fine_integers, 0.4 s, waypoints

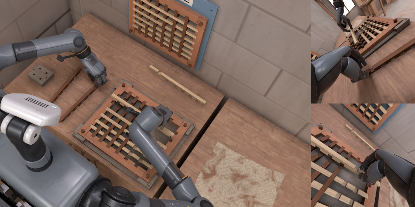R 494 -86 959, -8 0 -100, 100 2 -8, 8, tips 16 35 123, 25 59 124, 6 59 124, -14 43 56. L 513 251 917, 0 -6 -100, 1 100 -6, 18, tips 17 -29 123, 25 -64 125, 6 -64 124, -13 -41 66. Base. Camera -75 -387 2264, 43 24 -87, 59 -81 7
49422,-8609,95907,-21615,-21952,936,756,1621,3506,12272,2462,5915,12384,560,5908,12378,-1354,4254,5620,51334,25107,91721,173,31350,-965,1848,1709,-2910,12343,2508,-6432,12468,560,-6384,12424,-1316,-4068,6611,0,0,0

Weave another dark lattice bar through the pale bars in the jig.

48576,-8684,94098,-21482,-21878,1079,0,2322,7007,10472,2363,4135,11605,560,4223,11476,-1344,4265,5605,51369,25114,91688,172,31351,-958,1869,1720,-2911,12339,2486,-6394,12465,560,-6314,12419,-1334,-4063,6594,-1,0,3
